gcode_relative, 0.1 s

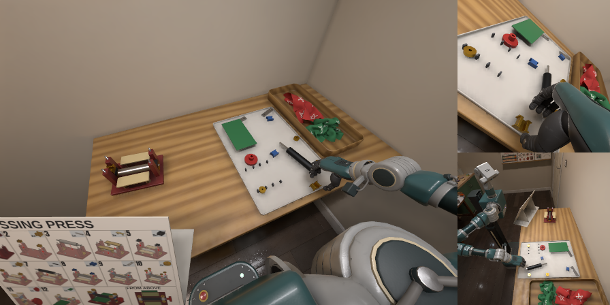R 259 -445 855, 0 0 -100, 100 6 0, 43, tips 15 18 124, 21 75 126, 4 77 125, -12 76 122, -27 79 109. Base. Head -23 52. Camera 118 -34 1390, 57 -24 -79, -39 -92 0

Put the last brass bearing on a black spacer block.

G91 G1 X-0.5 Y-0.6 Z-8.4 A-0.3 B0.2 C-0.3 S35.7
M100 (thumb) 0.1 2.3 0.0
M100 (index) 0.5 -2.7 0.0
M100 (middle) 0.0 -3.0 1.0
M100 (ring) 0.0 -2.6 0.0
M100 (little) 0.0 -2.2 0.0
